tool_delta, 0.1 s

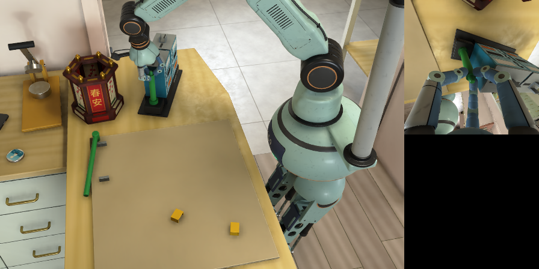R -167 883 1180, 10 96 25, 34 -27 90, 13, tips 0 -16 145, 12 4 145, -10 11 145. Base. Camera 1046, 0 70 71, 100 -1 0

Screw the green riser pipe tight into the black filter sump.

R500500500500500499487t500509496i488497494m510490493 B500500500
